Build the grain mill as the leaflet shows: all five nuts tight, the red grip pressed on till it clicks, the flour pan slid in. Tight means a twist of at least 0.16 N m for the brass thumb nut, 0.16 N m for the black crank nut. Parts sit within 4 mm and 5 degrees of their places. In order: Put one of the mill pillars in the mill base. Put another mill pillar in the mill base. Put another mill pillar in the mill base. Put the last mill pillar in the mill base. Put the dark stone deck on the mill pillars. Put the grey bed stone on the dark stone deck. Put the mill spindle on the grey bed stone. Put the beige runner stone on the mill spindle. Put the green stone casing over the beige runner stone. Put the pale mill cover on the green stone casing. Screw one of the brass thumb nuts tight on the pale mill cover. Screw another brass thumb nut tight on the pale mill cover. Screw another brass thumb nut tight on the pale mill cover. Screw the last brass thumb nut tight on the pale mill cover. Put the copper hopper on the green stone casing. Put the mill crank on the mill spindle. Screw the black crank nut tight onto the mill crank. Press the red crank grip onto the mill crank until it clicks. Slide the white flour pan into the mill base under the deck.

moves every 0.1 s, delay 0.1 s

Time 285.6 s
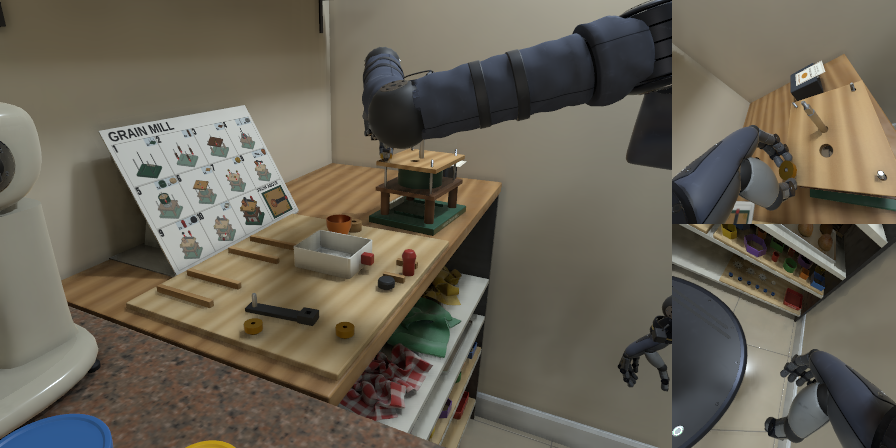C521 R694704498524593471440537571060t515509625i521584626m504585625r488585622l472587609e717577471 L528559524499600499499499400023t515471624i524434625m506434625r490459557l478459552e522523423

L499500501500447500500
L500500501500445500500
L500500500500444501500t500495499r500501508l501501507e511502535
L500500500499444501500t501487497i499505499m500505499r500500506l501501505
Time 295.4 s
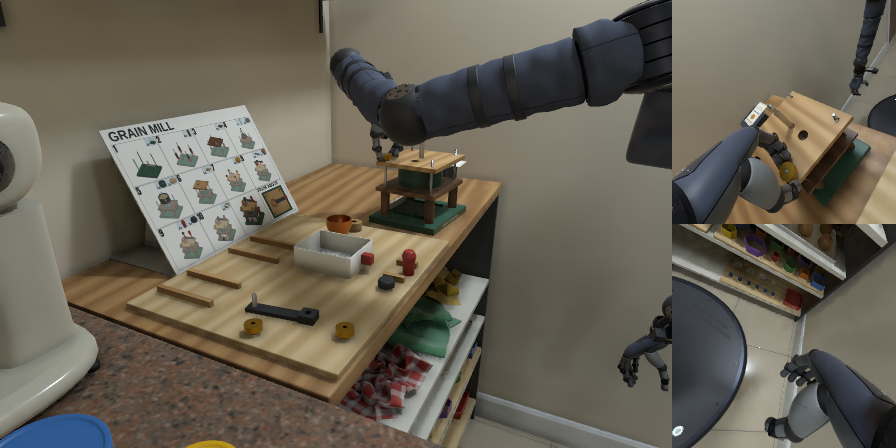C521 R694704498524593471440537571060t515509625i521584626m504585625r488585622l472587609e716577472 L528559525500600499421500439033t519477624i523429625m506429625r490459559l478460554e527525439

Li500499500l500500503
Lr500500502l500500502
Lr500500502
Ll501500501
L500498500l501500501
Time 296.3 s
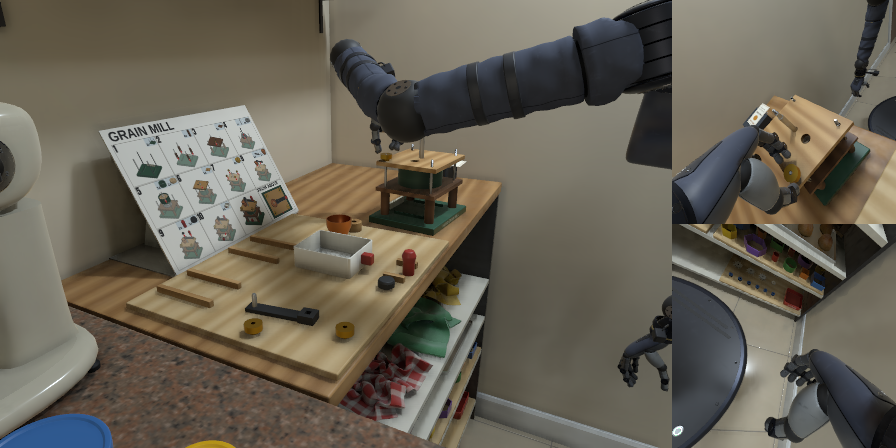C521 R694704498524593471440537571060t515509625i521584626m504585625r488585622l472587609e716577472 L528553523500600499423499437036t515479624i524428625m506428625r490460566l479460559e526524439

L502484456501486500500
L502495449500486500500i500499500
L502502448499486499500e494500437
L502505449500486499500
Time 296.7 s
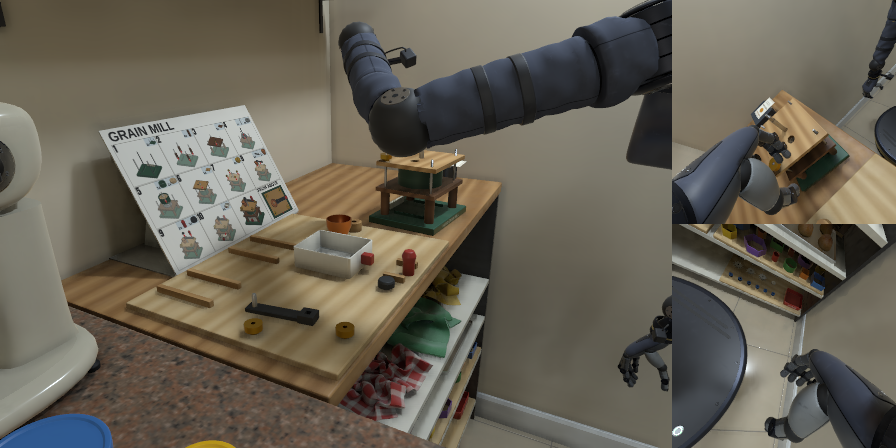C521 R694704498524593472440537571060t515509625i521584626m504585625r488585622l472587609e716577472 L529547504499600500437499422037t515479624i524427625m506427625r490460566l478461560e522525418

L501506449500487499500
L499507448500486499500
L498509448500486499500
L497510449499486500500
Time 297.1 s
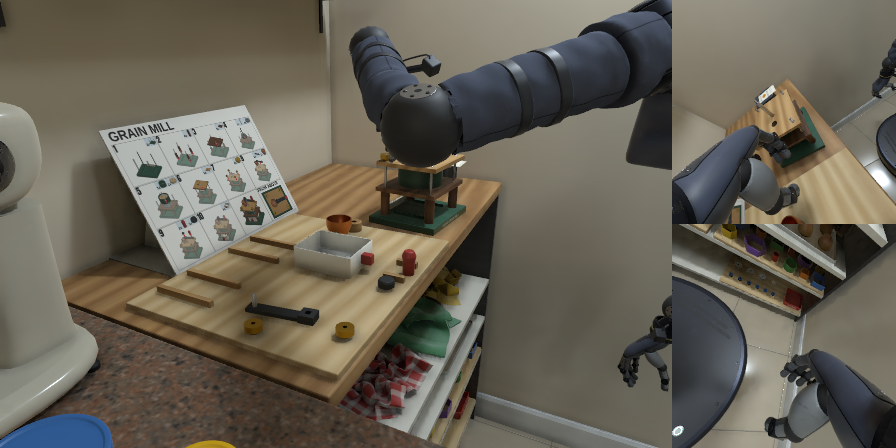C521 R694704498524593471440537571060t515509625i521584626m504585625r488585622l472587609e717577471 L529550485500600500453500412038t515479624i524427625m506427625r490460566l478461560e523521389

L495510450499485500500
L494511450500484499500
L493512450500485500500
L492512450500486500500
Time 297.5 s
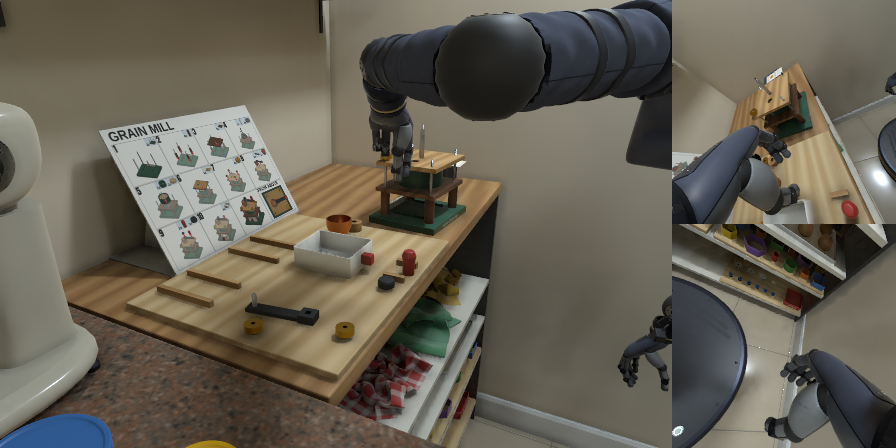C521 R694704498524593471440537571060t515509625i521584626m504585625r488585622l472587609e717577471 L527555460500600500477500403038t515479624i524427625m506427625r490460566l478461560e533504362

L490512451500487500500e533449474
L487513452500489500500e531464479
L485514452500492500500
L483515452500495500500
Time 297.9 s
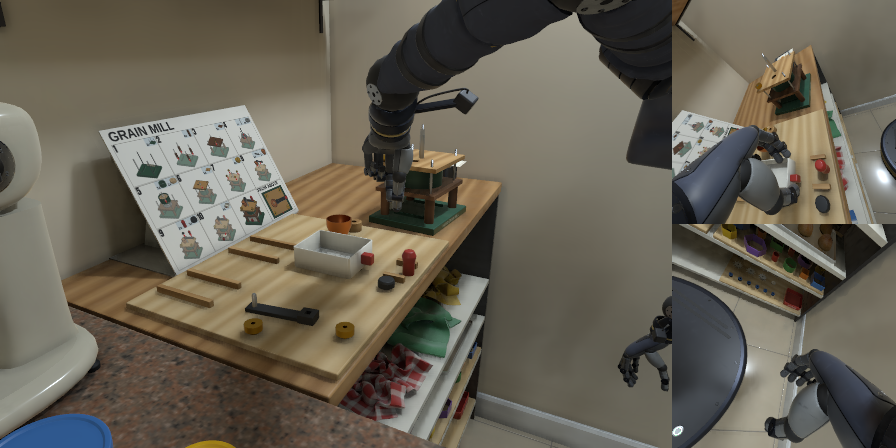C521 R694704498524593471440537571060t515509625i521584626m504585625r488585622l472587609e716577471 L522561438500600500495500400038t515479624i524427625m506427625r490460566l478461560e547482350

L480515453
L479515455499502500500
L476516457499505500500
L475518458499507500500
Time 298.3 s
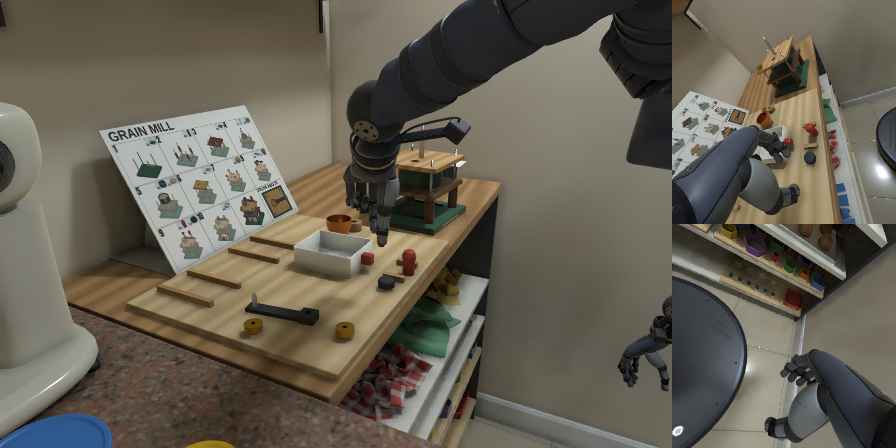C521 R694704498524593471440537571060t515509625i521584626m504585625r488585622l472587609e716577471 L514567418500600500496500400038t515479624i524427625m506427625r490460566l478461560e556480344

L475521460500508500500
L477525464500508500500
L481531471499506500500
L486532479499504500500
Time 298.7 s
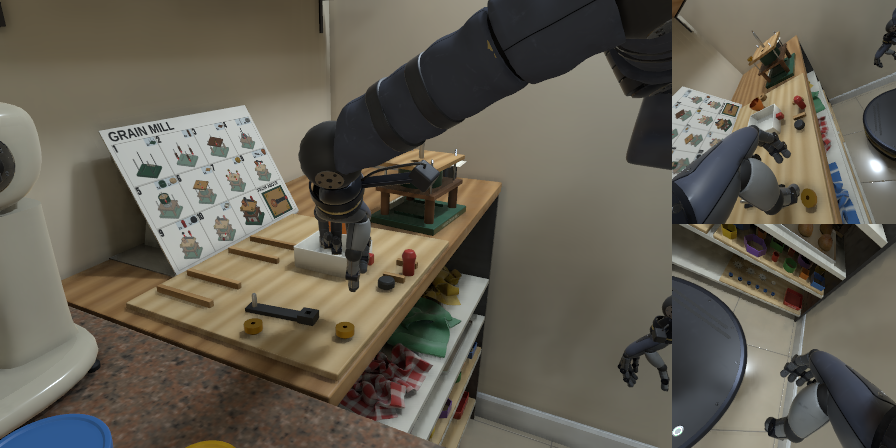C521 R694704498524593471440537571060t515509625i521584626m504585625r488585622l472587609e717577471 L504577401500600501485501401038t515479624i524427625m506427625r490460566l478461560e554487343

L492526489
L497518496
L500509499
hold
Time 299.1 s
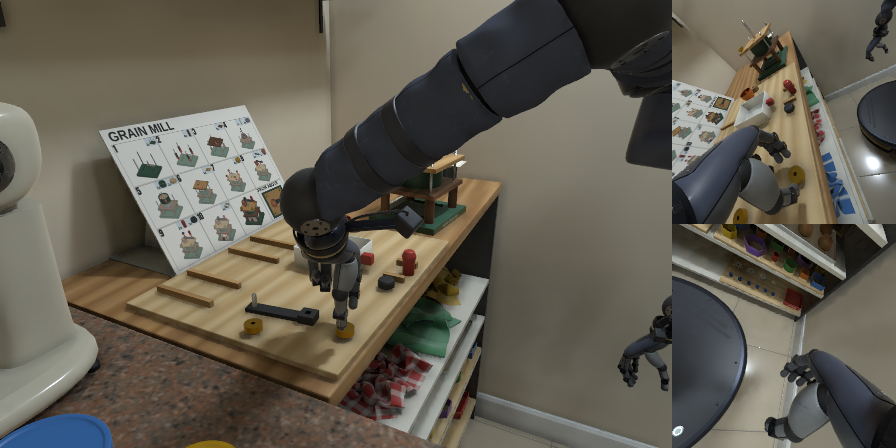C521 R694704498524593471440537571060t515509625i521584626m504585625r488585622l472587609e717577471 L501587397501600500483500402038t515479624i524427625m506427625r490460566l478461560e549492346

hold
L501505500500499501500
L501511500
L501513501
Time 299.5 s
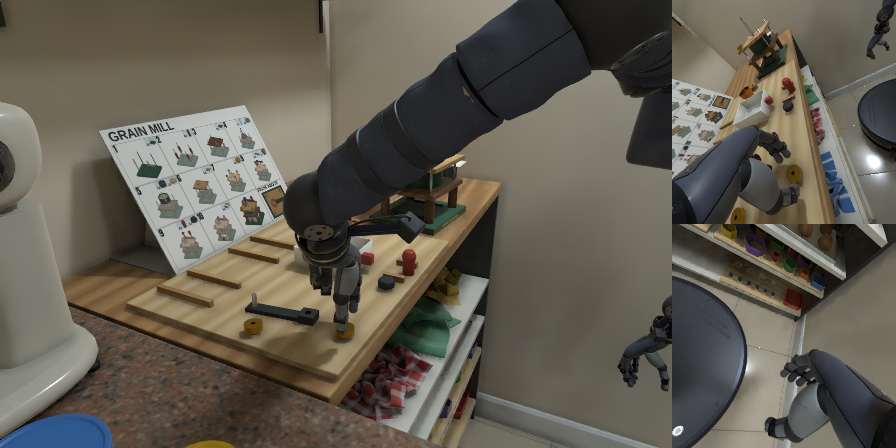C521 R694704498524593471440537571060t515509625i521584626m504585625r488585622l472587609e716577471 L501589397500600500484500401038t515479624i524427625m506427625r490460566l478461560e548492346

L500512501499500500500
hold
L500502500
hold
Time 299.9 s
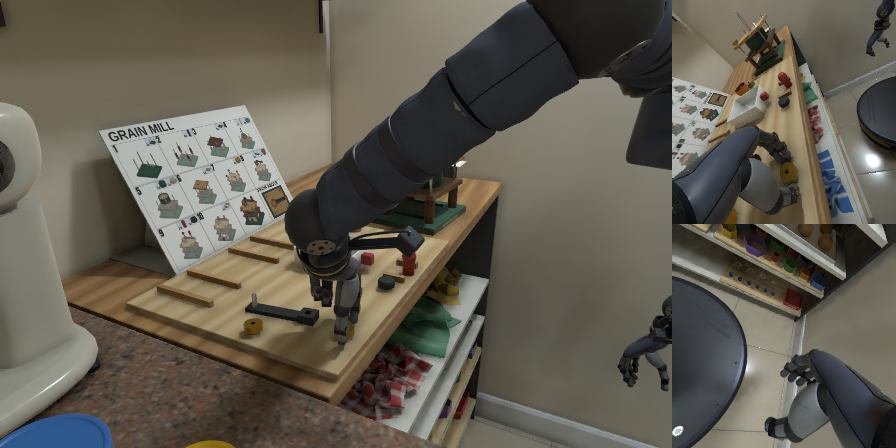C521 R694704498524593471440537571060t515509625i521584626m504585625r488585622l472587609e716577471 L501593397500600499484499401038t515479624i524427625m506427625r490460566l478461560e547494347

hold
Lt500497500i500504500m500504500
Lt500489500i500512500m500511500
Lt500496500i500502500m500502500
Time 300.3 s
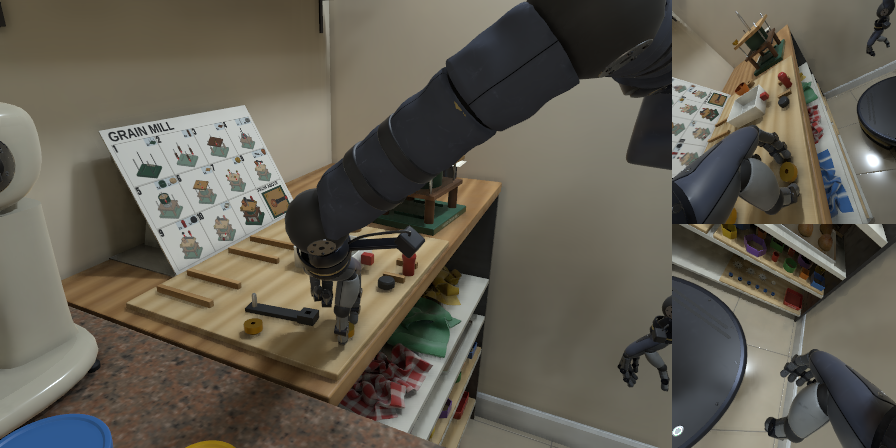C521 R694704498524593471440537571060t515509625i521584626m504585625r488585622l472587609e716577471 L501593397500600499484499401034t515478624i524429625m506429625r490460566l478461560e547494347

Li500502500m500502500
Lt500501500i500501500m500501500
Lt500493499i500507499m500506499r500499499l501499499
Lt501486497i499509498m499508498r500500497l501500497
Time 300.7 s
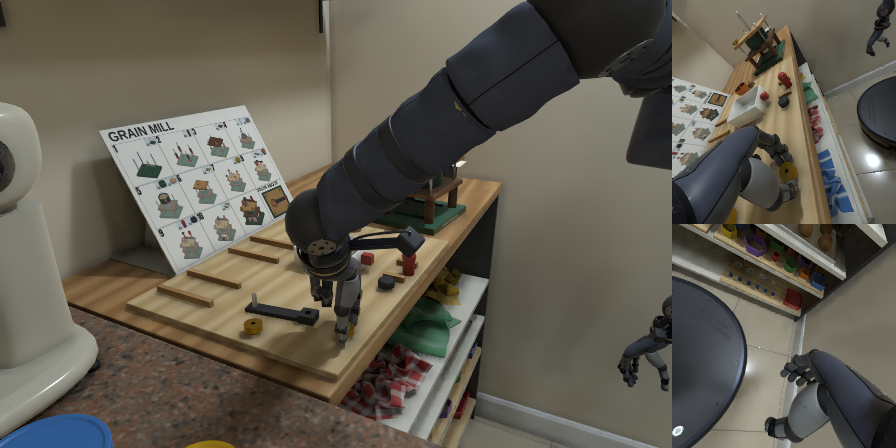C521 R694704498524593471440537571060t515509625i521584626m504585625r488585622l472587609e716577471 L501593397500600499484499401026t515474624i524434626m507433625r490460566l478461560e547494347

Lt500499500i500503500m500501500r500499500l501500500
Lt500496499m500502499
Lt500490498i499505499m500505498r500499498l500499499
Lt501484496i499507498m500508497r500500497l500500497
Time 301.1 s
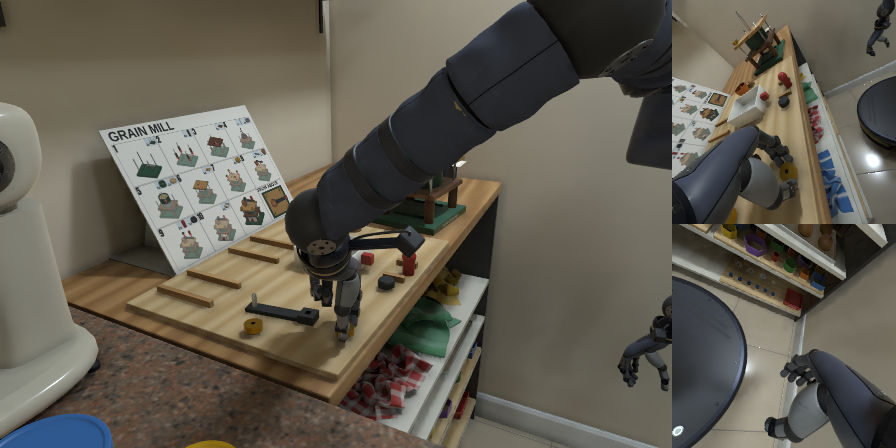C521 R694704498524593471440537571060t515509625i521584626m504585625r488585622l472587609e716577471 L501593397500600499484499401021t515472624i524436626m506435625r490459566l479461559e547494347

Li499507497r500500497
Lt501484495i499509497m500510497r500500497l501499498
Ll501499498
Lr500500497l501499498
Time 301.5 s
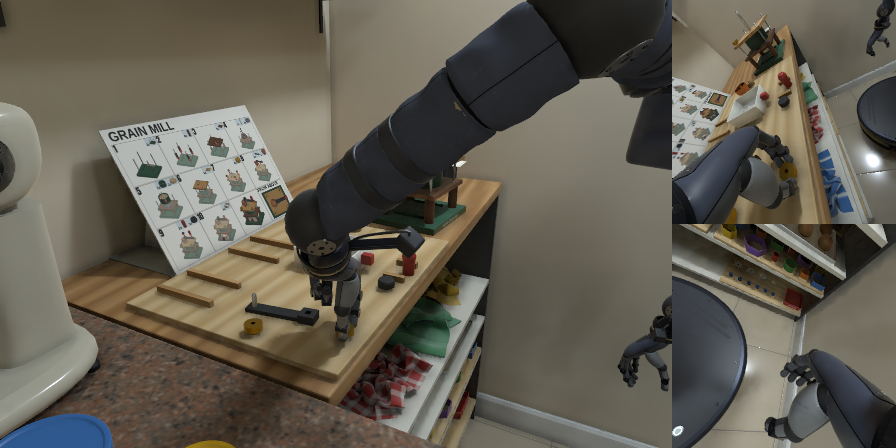C521 R694704498524593471440537571060t515509625i521584626m504585625r488585622l472587609e716577471 L501593397500600499484499401019t515471624i524438625m507436625r490459562l479460556e547494347

Li498508498r500500497l500500498
L500499500
L500496500r500499497l500500498
L501491500
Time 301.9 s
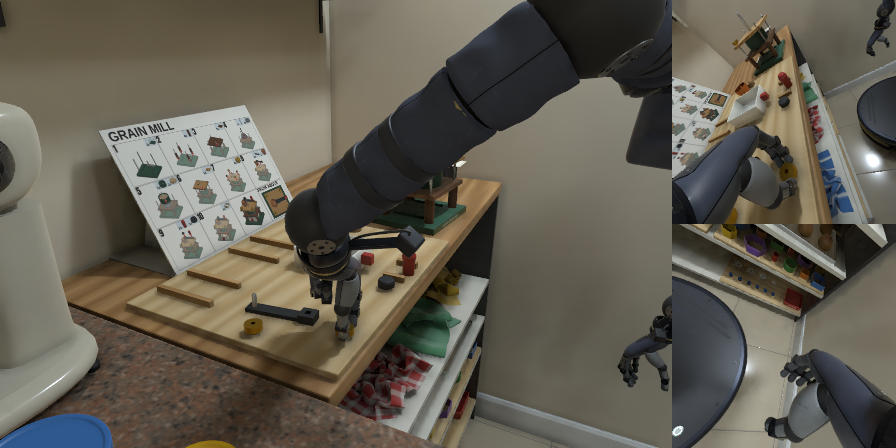C521 R694704498524593471440537571060t515509625i521584626m504585625r488585622l472587609e716577471 L501593397500600499484499401019t515471624i524438625m507436625r490459559l479460553e547494347

L501483500
L500478500r500499499l500499499
L500478500
L500482500
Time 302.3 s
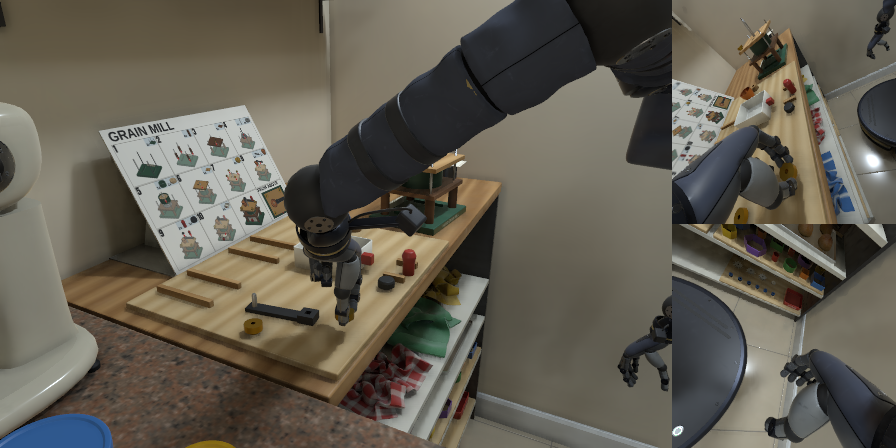C521 R694704498524593471440537571060t515509625i521584626m504585625r488585622l472587609e716577471 L501585397499600499484499401019t515471624i524438625m507436625r490458557l478459552e549491345

L500490500r499499499l500499499
hold
hold
hold
L501491502501497500500
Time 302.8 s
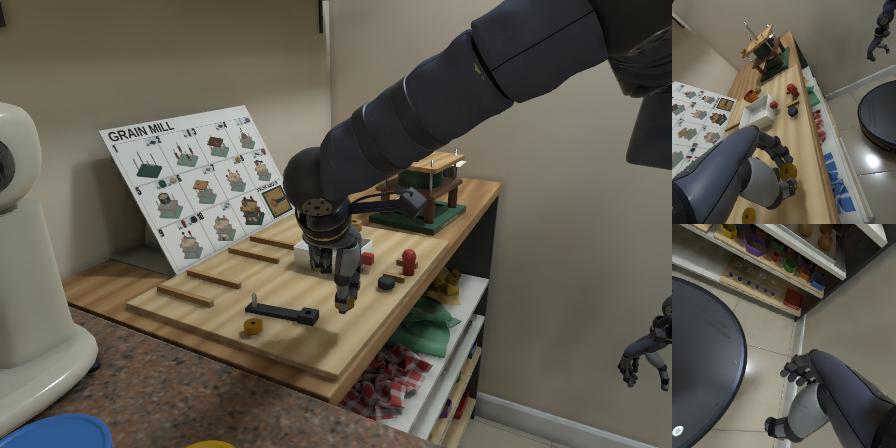C521 R694704498524593471440537571060t515509625i521584626m504585625r488585622l472587609e716577471 L501582397500600499484499401019t515471624i524438625m507436625r490457556l478458551e551490344

L502481505501494500500
L505472516500492500500
L509469528500492500500
L512475539500495500500
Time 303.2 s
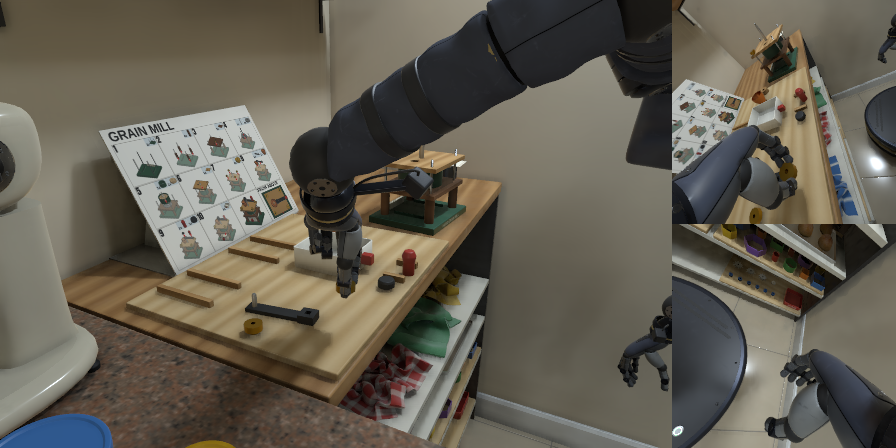C521 R694704498524593472440537571060t515509625i521584626m504585625r488585622l472587609e716577471 L502575400500600500491500400019t515471624i524438625m507436625r489457556l478458551e554486343

L513483547500498500500
L514490551
L514494551
L515495551
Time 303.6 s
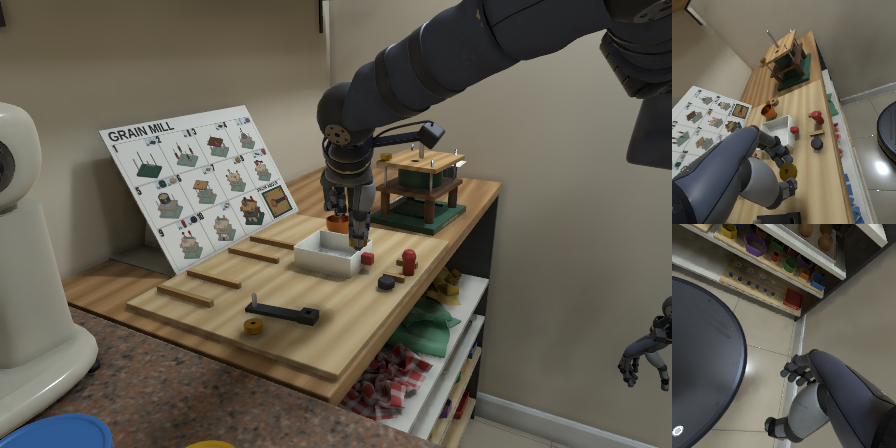C521 R694704498524593471440537571060t515509625i521584626m504585625r488585622l472587609e716577471 L506567417499600499496499400019t515471624i524438625m507436625r489457556l478458551e552484345

L515494551500498500500
L514493552500496500500
L513492552501495500500
L512491551501493500500
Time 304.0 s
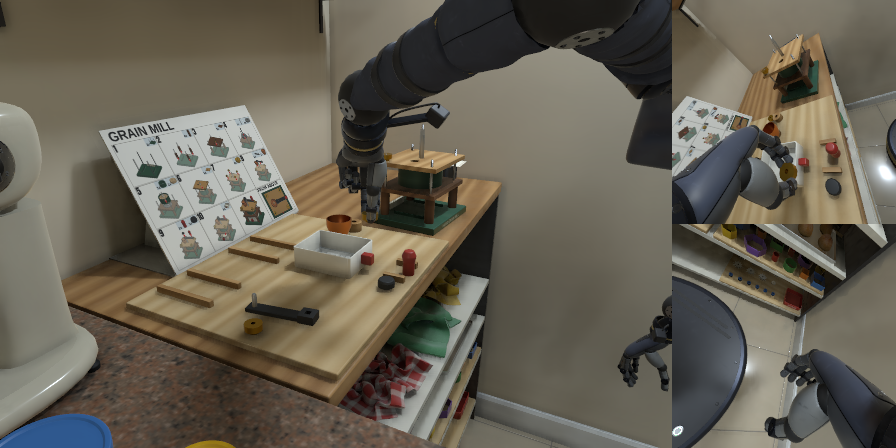C521 R694704498524593471440537571060t515509625i521584626m504585625r488585622l472587609e716577471 L513564442499600499498499400019t515471624i524438625m507436625r489457556l478458551e543489351

L512490551500492500500
L512489551500490500500
L512488551501489500500
L511487551501488500500
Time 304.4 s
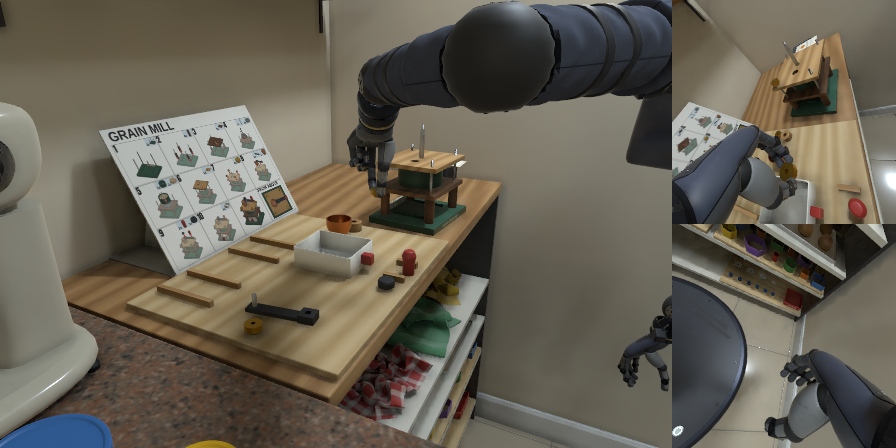C521 R694704498524593472440537571060t515509625i521584626m504585625r488585622l472587609e716577471 L518560464500600499510499400019t515471624i524438625m507436625r489457556l478458551e533505363

L512487551500488500500
L512487551500487500500
L512486550500487500500
L514485549500488501500
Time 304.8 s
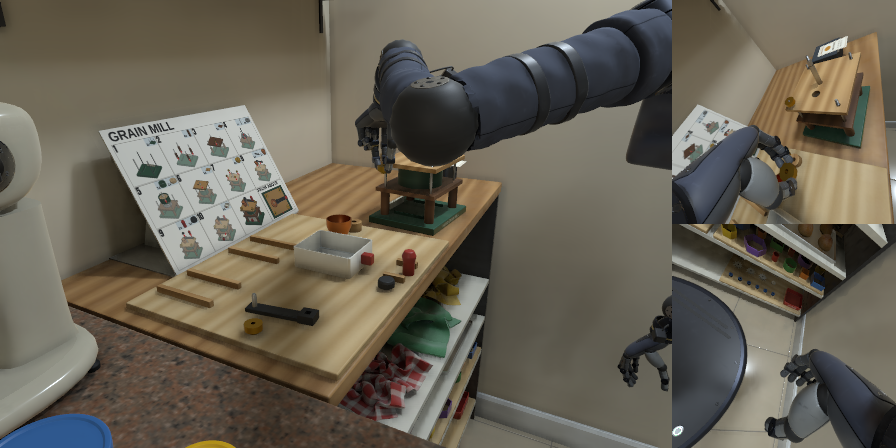C521 R694704498524593472440537571060t515509625i521584626m504585625r488585622l472587609e716577471 L523555484500600500525500403019t515471624i524438625m507436625r489457556l478458551e524521384

L515485549500488501500
L516485549500488500500
L516484549500488500500
L517483548500488501500
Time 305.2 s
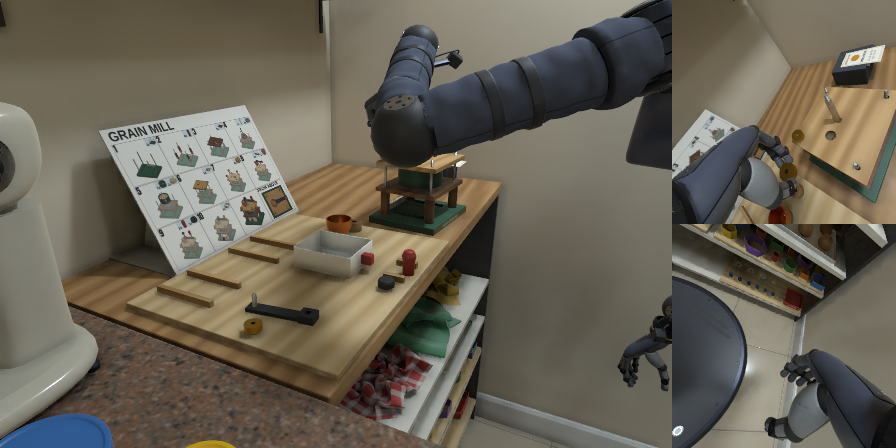C521 R694704498524593471440537571060t515509625i521584626m504585625r488585622l472587609e716577471 L529548508500600499545499411019t515471624i524438625m507436625r489457556l478458551e522527412

L518483547500487501500
L520483546501488500500e515487558
L521483547501488500500
L521488547500487501500
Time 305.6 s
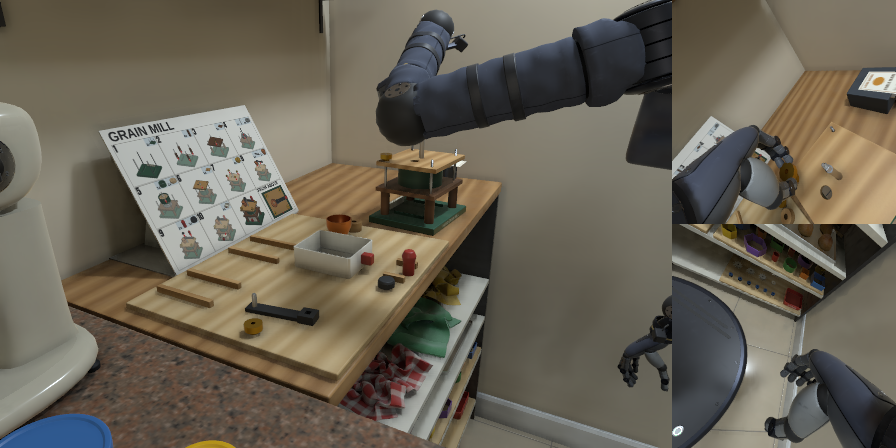C521 R694704498524593471440537571060t515509625i521584626m504585625r488585622l472587609e716577471 L537541529500600499561499421019t515471624i524438625m507436625r489457556l478458551e527524439

L521495546500488501500
L518509540501490500500
L514523530501492500500
L507526517500495500500
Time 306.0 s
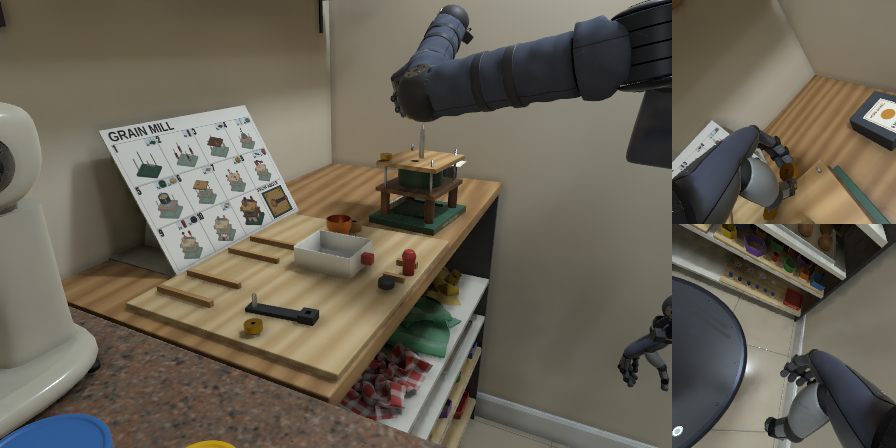C521 R694704498524593471440537571060t515509625i521584626m504585625r488585622l472587609e716577472 L546539549500600499574499433019t515471624i524438625m507436625r489457556l478458551e538519461

L502520506
L500511500
hold
hold
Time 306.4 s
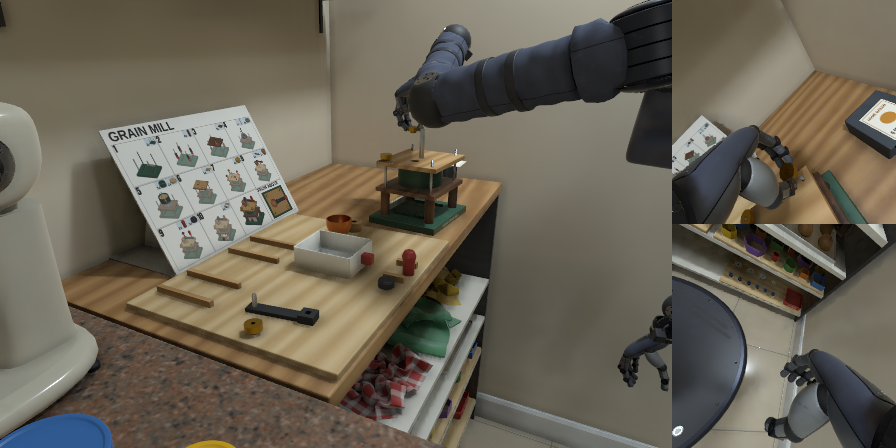C521 R694704498524593471440537571060t515509625i521584626m504585625r488585622l472587609e716577472 L548548553500600499577499436019t515471624i524438625m507436625r489457556l478458551e542523464

L500500500
L500502500
L499508499
L499514499500500501500e498504496
